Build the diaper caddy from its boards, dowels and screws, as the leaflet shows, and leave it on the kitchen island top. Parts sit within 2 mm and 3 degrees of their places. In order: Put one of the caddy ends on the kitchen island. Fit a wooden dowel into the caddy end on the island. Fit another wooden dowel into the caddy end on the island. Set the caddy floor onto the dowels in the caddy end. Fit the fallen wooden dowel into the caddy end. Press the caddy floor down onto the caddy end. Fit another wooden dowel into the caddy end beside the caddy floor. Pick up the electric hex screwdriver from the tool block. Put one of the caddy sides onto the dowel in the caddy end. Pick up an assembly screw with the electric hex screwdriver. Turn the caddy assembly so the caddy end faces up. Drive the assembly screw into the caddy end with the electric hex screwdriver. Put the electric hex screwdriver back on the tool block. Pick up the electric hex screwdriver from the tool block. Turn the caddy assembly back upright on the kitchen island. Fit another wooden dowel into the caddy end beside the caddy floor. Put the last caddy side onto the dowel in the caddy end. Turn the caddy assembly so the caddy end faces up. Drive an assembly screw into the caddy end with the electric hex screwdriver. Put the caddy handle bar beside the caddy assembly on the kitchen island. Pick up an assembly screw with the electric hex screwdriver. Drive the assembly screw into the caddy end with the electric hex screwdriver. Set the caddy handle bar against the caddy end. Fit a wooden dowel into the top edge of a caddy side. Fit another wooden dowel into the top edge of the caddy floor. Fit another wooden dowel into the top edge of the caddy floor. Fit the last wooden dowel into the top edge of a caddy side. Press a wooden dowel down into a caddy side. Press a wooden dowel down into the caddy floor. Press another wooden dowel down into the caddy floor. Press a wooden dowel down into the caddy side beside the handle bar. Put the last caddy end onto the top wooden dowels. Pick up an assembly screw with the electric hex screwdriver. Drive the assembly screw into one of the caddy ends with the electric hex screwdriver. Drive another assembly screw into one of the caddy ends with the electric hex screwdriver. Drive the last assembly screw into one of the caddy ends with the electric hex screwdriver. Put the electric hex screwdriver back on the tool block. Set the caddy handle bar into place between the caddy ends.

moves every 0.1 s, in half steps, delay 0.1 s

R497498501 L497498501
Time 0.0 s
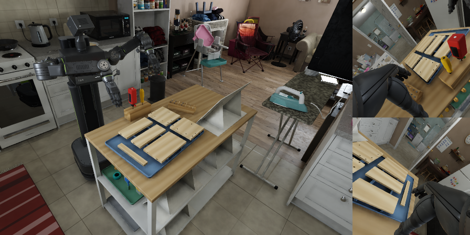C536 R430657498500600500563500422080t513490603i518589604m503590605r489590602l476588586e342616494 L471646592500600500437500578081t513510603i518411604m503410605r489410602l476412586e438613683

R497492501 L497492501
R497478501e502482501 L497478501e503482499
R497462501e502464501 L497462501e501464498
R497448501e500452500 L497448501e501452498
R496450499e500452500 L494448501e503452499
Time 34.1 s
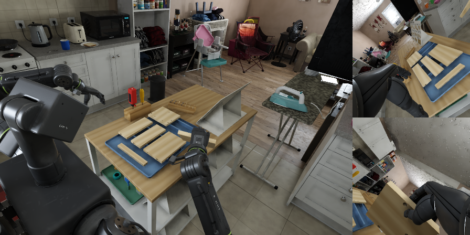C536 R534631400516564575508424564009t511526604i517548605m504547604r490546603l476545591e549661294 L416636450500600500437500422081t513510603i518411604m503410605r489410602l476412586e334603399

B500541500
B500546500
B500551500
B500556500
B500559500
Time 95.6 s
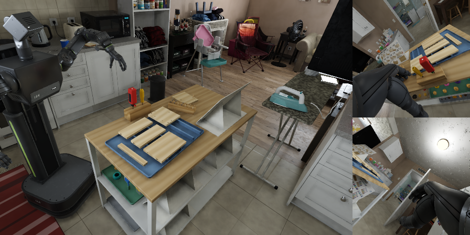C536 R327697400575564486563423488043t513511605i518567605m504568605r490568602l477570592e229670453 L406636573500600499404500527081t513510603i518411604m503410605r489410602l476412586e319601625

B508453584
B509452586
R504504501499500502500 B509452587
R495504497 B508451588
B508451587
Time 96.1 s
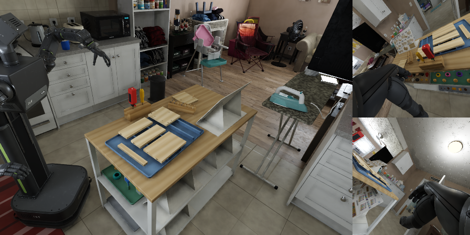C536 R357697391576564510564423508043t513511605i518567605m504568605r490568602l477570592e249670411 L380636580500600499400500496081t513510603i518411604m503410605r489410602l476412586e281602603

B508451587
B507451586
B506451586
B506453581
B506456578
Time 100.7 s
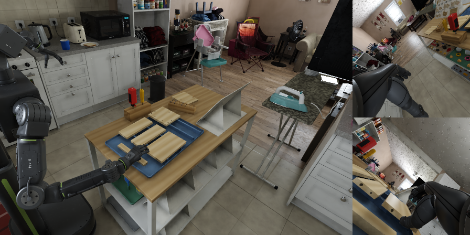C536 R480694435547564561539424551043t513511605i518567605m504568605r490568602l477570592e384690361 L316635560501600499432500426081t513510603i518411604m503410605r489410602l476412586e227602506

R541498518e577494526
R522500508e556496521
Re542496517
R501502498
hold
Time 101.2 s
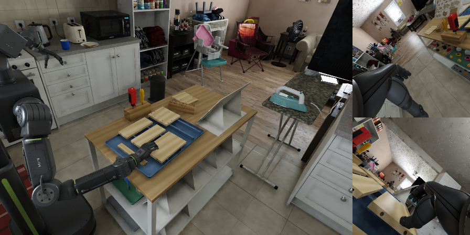C536 R487694439547565560539424551043t513511605i518567605m504568605r490568602l477570592e390689363 L315635560501600499432500426081t513510603i518411604m503410605r489410602l476412586e227601506

hold
hold
hold
R495504497
R493504495
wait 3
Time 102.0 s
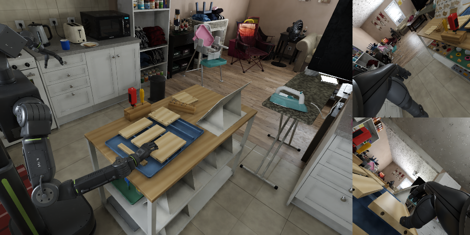C536 R487694438547565560539424551043t513511605i518567605m504568605r490568602l477570592e390689362 L315635560501600499432500426081t513510603i518411604m503410605r489410602l476412586e227601506

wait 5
R502512501
R504522505503500499500
R506536512
R509544518
R513546524
R516542526
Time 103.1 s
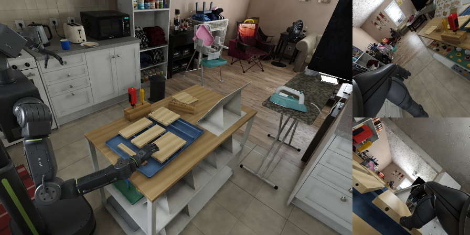C536 R489699441547564561539423550043t513511605i518567605m504568605r490568602l477570592e390693369 L315635560501600499432500426081t513510603i518411604m503410605r489410602l476412586e227601506

R517532524
R516524523
R513516516
R508512510
R502508504
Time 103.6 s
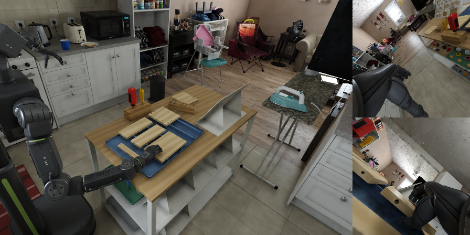C536 R493705446547564561539423550044t513511605i518567605m504568605r490568602l477570592e393695376 L316635560501600499432500426081t513510603i518411604m503410605r489410602l476412586e227601506

hold
hold
R498502499502502501500
hold
hold
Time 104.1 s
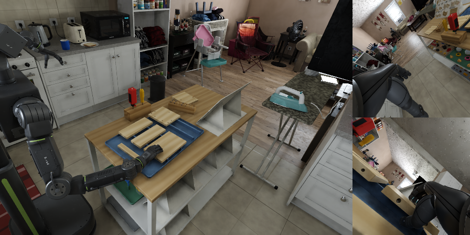C536 R493706447548564561540423550044t513511605i518567605m504568605r490568602l477570592e393695376 L315635560501600499432500426081t513510603i518411604m503410605r489410602l476412586e227601506

R497502498500500500500t500503500i500497500m500498500r500497500l500497500
Rt500505500i500495500m500495500r500495500l500495500
Ri500495500r500495500
Rt500505500i500495500m500495500r500495500l500495500
Rt500504500i500494500m500495500r500495500l500495500
Rt500501500i500494500r500495500l500495500
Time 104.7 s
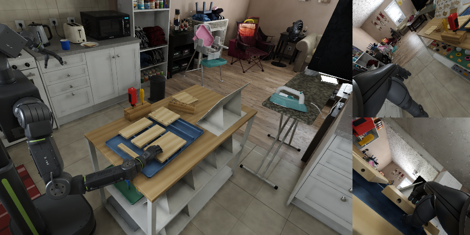C536 R493706447548564560540423550033t513516605i518561605m504562605r490562602l477564592e393695376 L315635560501600499432500426081t513510603i518411604m503410605r489410602l476412586e227601506

Rt500499500i500494500m500496500r500495500l500495500
Ri500499500m500495500r500495500l500495500
Rt500499500r500495500l500495500
Rt500510498i500494498m500499499r500495500l500495500
R499502497r500497500
R499492497m500499499r500498499
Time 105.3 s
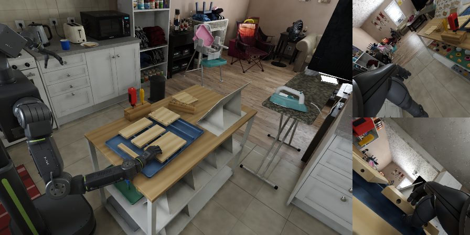C536 R493705447548564560540423550028t513517604i518557605m504558605r490555603l477555592e393695376 L315635560501600499432500426081t513510603i518411604m503410605r489410602l476412586e227601506

R500478500i500495499m500498500r500496499
R502460501t501508499i500494499e549474485
R502446504t501508499e556466478
R504436508t501509499i499494499m500498500r500497499l500499500
R508432513t500509498i499493498m500497499r500497499l500498500
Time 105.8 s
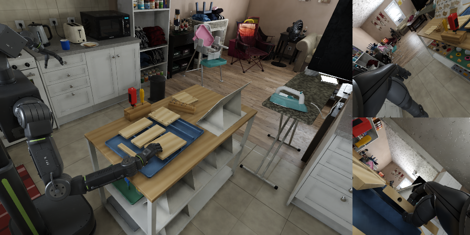C536 R494698447548564560540423550019t513523603i518553605m504556605r489552602l477554592e397691369 L316635560501600499432500426081t513510603i518411604m503410605r489410602l476412586e227602506

R512430518t500509498i499493498m500497499r500499500
R517428521t500511497i500492498m500496499r500499500l500497500
R517426524497500505500t501511497e589444505
R519424528492498509500t501512497i500492498m500497500r500498500l500498500e587454526
R522424532479498517500t501514496i500490497m500497500l500498500e591462551
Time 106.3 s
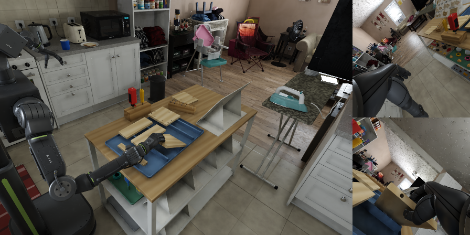C536 R497683453547566560541424551011t513526603i518550605m504552604r489551602l477550592e410679364 L316635560501600499432500426081t513510603i518411604m503410605r489410602l476412586e227602506

R525424534470500526500t501515495i499489496m500496499r501497499l500498500
R528426534463502528500t501517495i499488496m500496499r501496499l500497500
R529430532462504530500t501518493i499487495m500495498l501498500
R530436530463502528500t502520493i500486495
R532438532463502528500t502521492i500485494m500495498l501498499
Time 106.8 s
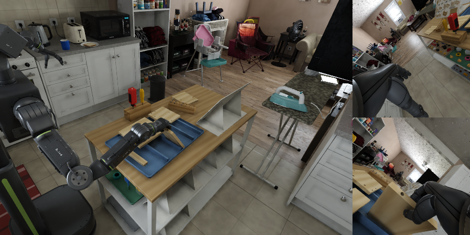C536 R504669461532585542553447567010t513527604i517549605m503550604r490549602l477549592e428667373 L316635560501600499432500426081t513510603i518411604m503410605r489410602l476412586e227602506

R531440536465502529500t501522491i499484494r500497499
R530440540465500529500t501524490m500494498
R526444543466500528500
R524448543469498524500t502526489i499483493r500497499e552410657
R520456541472498522500t502527488i500482492m501494497e536402644
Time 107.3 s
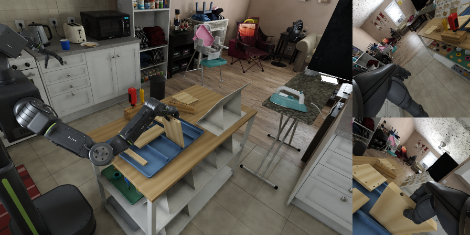C536 R511658469512598517562479576009t513527604i517549606m503549604r490548602l477547591e443651395 L316635560501600499432500426081t513510603i518411604m503410605r489410602l476412586e227602506

R514460536476498517500t502529487i500479491m501492497r500497499e526400635
R507466529482496512500i503477490m501491496r500497499e513414618
R498472523488496506500t502530486i503476489e504432600
R494482513t501531485e501452579
Rt502532484m501491496
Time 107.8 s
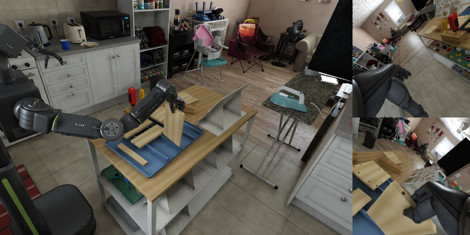C536 R515651475500600501562499578009t514527604i517549606m503548605r489547602l477547591e446637408 L316635560501600499432500426081t513510603i518411604m503410605r489410602l476412586e227602506

R487490505t502533482m501491495r501497499
Rt502534481i499476488m500490495
hold
R484490506t502536480i499475487r500496498
hold
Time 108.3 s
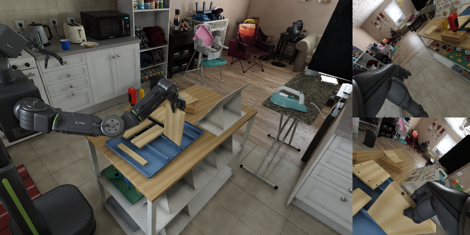C536 R516651475499600500563500578008t514528604i518549606m503548605r490547602l477547591e446637408 L316635560501600499432500426081t513510603i518411604m503410605r489410602l476412586e227602506

Rt503537478i498474486m501489494
hold
Rt503539477i498473486m502488494l500499500
Rt503539476i498472485
Rt503540475
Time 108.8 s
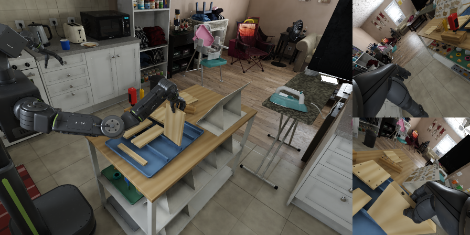C536 R516652475499600500563500578008t514527604i518549606m504548604r489547602l477547591e446637408 L316635560501600499432500426081t513510603i518411604m503410605r489410602l476412586e227602506

Rt504541473m500488493
R484486506
hold
hold
Rt503541474i498472484m498487493l501498500
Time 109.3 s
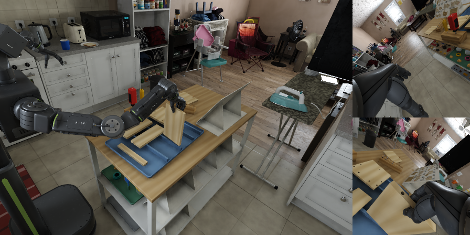C536 R516651475499600500563500578008t514528604i518549606m507548604r489547601l478546592e446637408 L316635560501600499432500426081t513510603i518411604m503410605r489410602l476412586e227602506

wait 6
Lm500502500
Li498500500m500517498r500511501l500503502
Li496500500m500540486r500539494l501520506
R483488507t502541474m497486492l501498499 Li496500500m501548466r501552474l505547495
Li497500500m502535461r502543458l506552471
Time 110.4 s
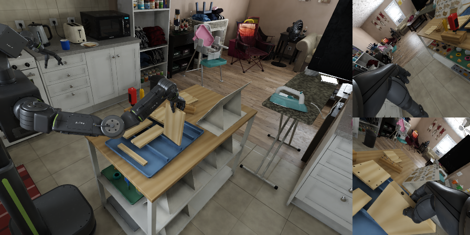C536 R516651475499600500563500578008t515527604i518549606m507548604r489547601l478546592e446637408 L316635560501600499432500426068t513510603i514411604m504448592r490446597l478433592e227602506

Lm502515471r502521460l504535461
Lr501504477l501510468
Lm500501496r500500491l500500486
hold
R479492495510496492500 Lm500500499r500500499
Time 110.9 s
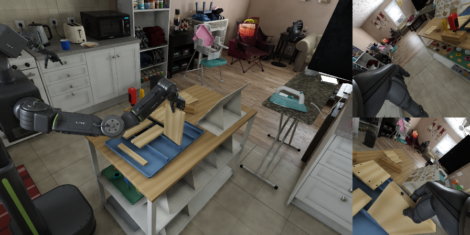C536 R516651475499600500563500578008t514527604i518548606m508548604r489547601l478546591e447637408 L316635560501600499432500426061t513511603i513411604m505463563r491466556l482468551e227602506

R466498482519494486500m497485491l501499499e500516476 Ll500500499
R444500469534490480500
R422500458545486473500
R409502449555484470500t502541474m502489494l501500500
R406506440558486469500i498472484m503491495l500501500e449514353
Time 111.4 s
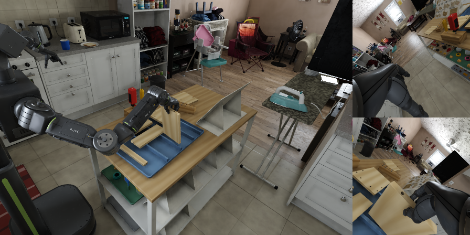C536 R505652471514596523555473579008t514527604i517549606m501547603r489546601l479545591e442644382 L316635559501600499432500426061t513511603i513411604m505463563r492466556l482468550e227602506

R406506435556486468500e442454353
R404502438554484467500m502489494r501497499
R394504456555478470500
R397506455556478468500 L490502498
R413504454552486470500
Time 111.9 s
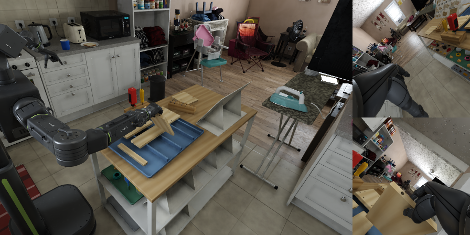C536 R487653462527575561534434567008t514527604i518549606m500548604r490547602l478547591e427612356 L315635559501600499432500426061t513511603i513411604m505463563r492466556l482468550e227602506

R421502467543488476500l499500500
R440508481528488488500
R466504489
R482502495
Rt502540475l500498500
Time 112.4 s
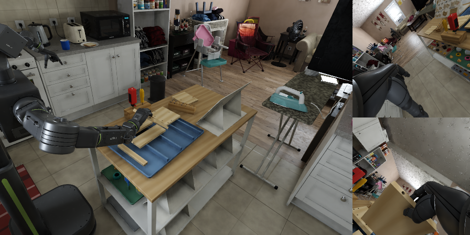C536 R477653459531558575523418553008t513528604i518549606m500548604r489547602l478548591e424607354 L316635559501600499432500426061t513511603i513411604m505463563r492466556l482468550e227602506

hold
R491498496501498498500t501540475m504488493
B500501499
B500504496
R491500499m501487493l499497499 B499509491
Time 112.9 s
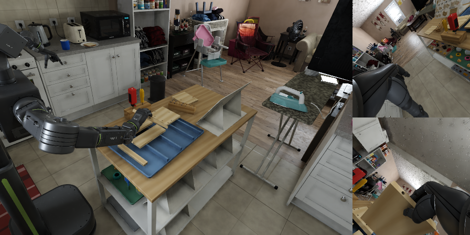C536 R477653458532558575523418553008t513527604i518549606m504548604r490548602l478548592e423607354 L316635560501600499432500427061t513511603i513411604m505463563r492466556l482468550e227602507

B499514485
B499519480
R487498498502498497500 B499523476
R488498499 B499528472
Rm499486492l501497499 B499532467
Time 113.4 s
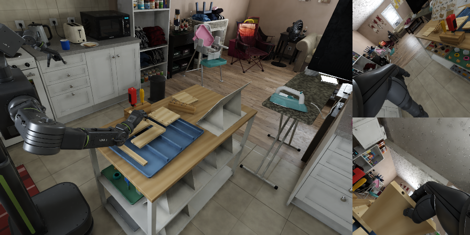C536 R471652453537557573527418551008t513527604i518549606m506548604r490547602l477547591e410607353 L318635566501600499427500432061t513511603i513411604m505463563r492466556l482468550e225602520

B499536462
B499540458
B499545454
B499548450
B500552447
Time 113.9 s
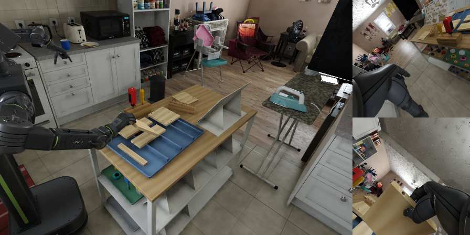C536 R457652444549557566534418546008t513527604i518549606m501547604r490547602l477546591e381607355 L324635580501600499417500444061t513511603i513411604m505463563r492466556l482468550e225602549

B500555443
B500558439
B500561436
B500564434
B500567431
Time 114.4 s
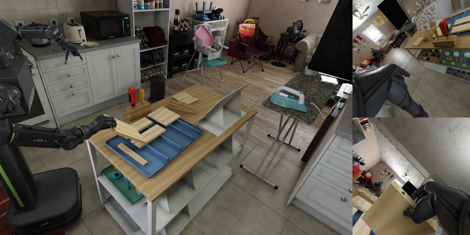C536 R436652435562557554543418537008t513527604i518549606m501547604r490547602l477546591e342607365 L336635597500600499407500464061t513511603i513411604m505463563r492466556l482468550e233602589

B500569429
B500570427
B500572425
B500574423
R517516483 B501576422
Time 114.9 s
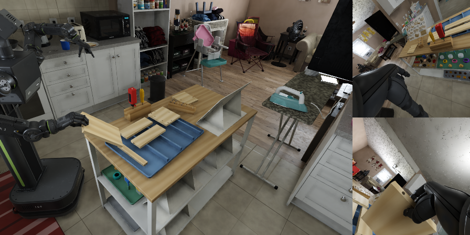C536 R405650434574557536551418525008t513527604i518549606m501547604r490547602l477546591e300610388 L352635616501600499400501491061t513511603i513411604m505463563r492466556l482468550e257601635

R518516481503502502500 L519502484 B501575421
R505506486 L508500488498500499500 B501576421
R493498493 B501576421
R490496498499502497500t501540475i498471483m504486491 B501576421
R495500497 L497500501 B500576421
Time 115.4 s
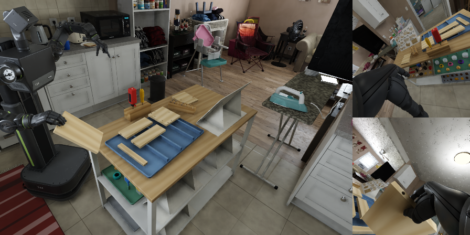C536 R378652435581557513557418508008t513527604i518549606m501547604r490547602l477546591e263611424 L379635626500600499402501520061t513511603i513411604m505463563r492466556l482468550e294602674

B500575422
R514502505500500500500 B501574423
R521498512 B501573425
B501572426
B501570427
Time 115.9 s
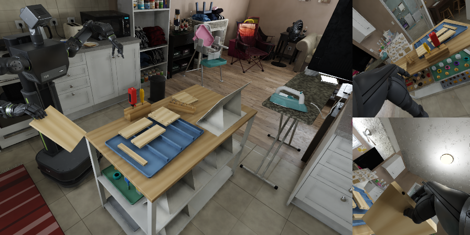C536 R353653447581557490557418492008t513527604i517549606m501547604r490547602l477546591e239614467 L407636630499600498411500546061t513511603i513411604m505463563r492466556l482468550e340603699

B500568429
L495496497 B500565432
B500563435
B500560438
B499557441
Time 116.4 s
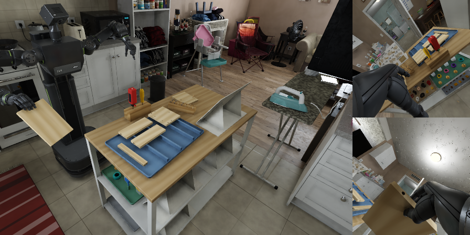C536 R333652463576557470553418479008t513527604i517549606m501547604r490547602l477546591e228614510 L430636627499600499425500566061t513511603i513411604m505463563r492466556l482468550e382603711

B499554444
B499550447
B500546451
Rm503485491r500498499 B500543456
B499539460
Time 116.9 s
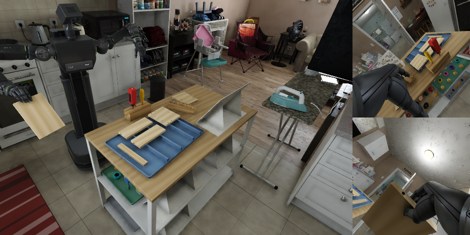C536 R320652478570557456548418469008t513527604i517549606m502547604r490547602l477546591e226614544 L446636620499600499439500579061t513511603i513411604m505463563r492466556l482468550e415603712

B499534464
Rm501487493 B499530469
B499526473
Rm499488494 B499521478
Rm496491495l501497499 B499517483
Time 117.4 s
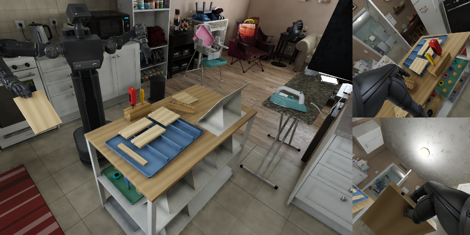C536 R315652487564557449544418464008t512526604i518547606m508547604r489547602l477547591e228614564 L456636616499600499448500585061t513511603i513411604m505463563r492466556l482468550e434603710

B499512488
Rm497489494l502497499 B500507492
R496498502m499488493
hold
Rm500487492
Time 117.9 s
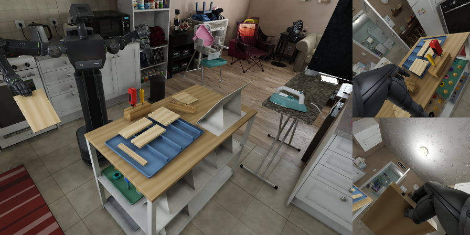C536 R313653489563557447543418463008t511526604i517548606m504548604r489548602l477547591e229614568 L458636614499600499450500587061t513511603i513411604m505463563r492466556l482468550e439603709

hold
hold
Rt503541476m503486492l502497499
hold
hold
Rm504485491
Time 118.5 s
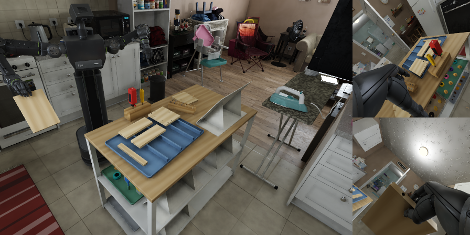C536 R313653489563557447543418463008t511526604i517548606m500547603r489547602l477547591e229614568 L457636614499600499450500587061t513511603i513411604m505463563r492466556l482468550e439603709

R498502503 L499504504
R499508504e500512500 L499510504e500512500
R501518503t504541475m502487492l501498499e500522500 L501520503e501522498
R501528503e500532500 L499530502e501534498
R499536502e500540500 L499540502e501542498
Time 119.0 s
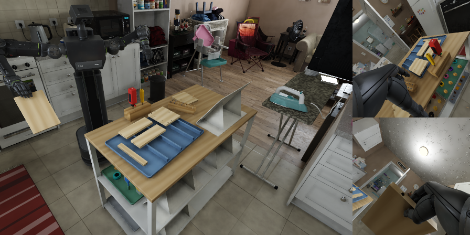C536 R313656490563557447543418463008t511526604i517548606m501547603r489547602l477547591e229617568 L457639614499600499450500587061t513511603i513411604m505463563r492466556l482468550e439606709

R499546502m503486491e500548500 L499548502e500548500
R499554502e500556500 L501556503e500554500
R501562503e498564499 L501564503e500556500
R501562503m501487493r500498500e498564499 L499566504e499556502
R499556502m500488494l500498499e498558499 L498560503e500554500
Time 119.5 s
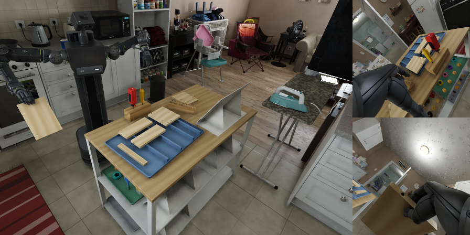C536 R313668490563557447543418463008t512526604i517547606m504547603r489547602l477547591e229629568 L458651614499600499450500587061t513511603i513411604m505463563r492466556l482468550e439617709

R498552503e500554500 L498552503e500552500
R498548503m503486491r501496499e499552502 L499550502e501552498
R499550504m499488493e499554502 L501552503e501554498
R501552503e500556500 L501554503e500554500
R499550502m501487492e500554500 L501552503e500556500
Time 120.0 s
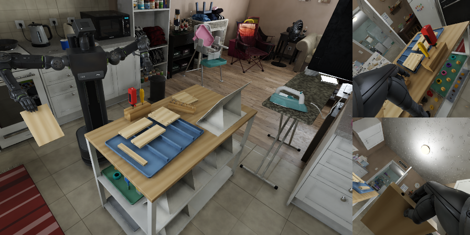C536 R313680490563557447543418463008t512526604i517548606m502547604r490547602l477547591e229641568 L457663614499600499450500587061t513511603i513411604m505463563r492466556l482468550e439628709

R499550502e500554500 L499552502e501556498
R499552502e500556500 L499554502e501556498
R501554503m496491496r500496498e500558500 L498556503e500558500
R501556503e500560500 L499558504e500558500
R499552502t505542475i498473484m497490495l501497499e499556502 L501554503e500558500
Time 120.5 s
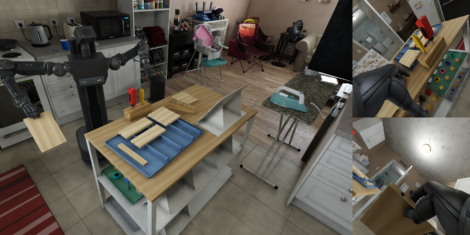C536 R313692490563557447543418463009t511526604i517547606m504548604r489547602l477548591e229653567 L457675614499600499450500587061t513511603i513411604m505463563r492466556l482468550e438641709

R499552502m500487493e499556502 L501554503e501558498
R499552502e499556502 L499556502e501558498
R501554503e500558500 L499558502e501558498
R501554503e499558502 L499556502e500558500
R499556502e500560500 L501558503e500558500
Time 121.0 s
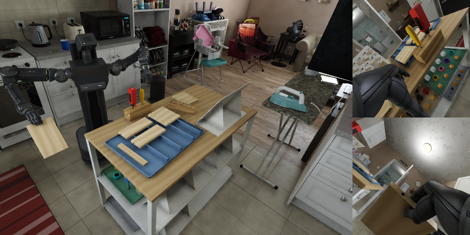C536 R313704490563557447543418463008t512526604i517547606m503547604r489547602l477547591e229665567 L457687614499600499450500587061t513511603i513411604m505463563r492466556l482468550e439653709

R499556502e500560500 L501558503e500558500
R499556502e500560500 L501558503e500558500
R501554503e499558502 L499556502e501558498
R501556503e499558502 L499558502e500558500
R499554502e499558502 L499556502e503558499
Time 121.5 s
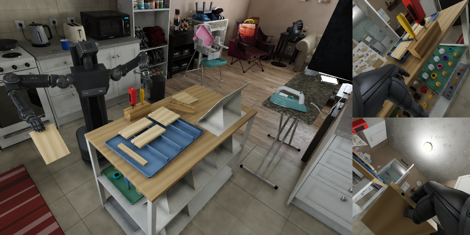C536 R313717490563557447543418463008t512526604i517547606m503547604r489547602l477547591e229677567 L457700614499600499450501587061t513511603i513411604m505463563r492466556l482468550e438665709

R499550502e499554502 L501554503e502556501
R499548502e499552502 L501550503e500554500
R499552502e500554500 L499552502e500554500
R499552502e499554502 L499552502e500556500
R499546502e499552502 L499548502e501558498
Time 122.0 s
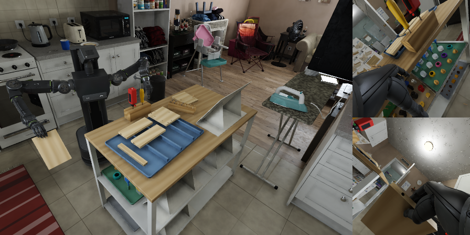C536 R313729490563557447543418463008t512526604i517547606m503547604r489547602l477547591e229689567 L457711614499600499450501587061t513511603i513411604m505463563r492466556l482468550e439677709

R501536503e499546504 L501540503e501554498
R501526503e499536502 L501530503e501540498
R501518503e499524502 L501522503e501526498
Re501510498
hold
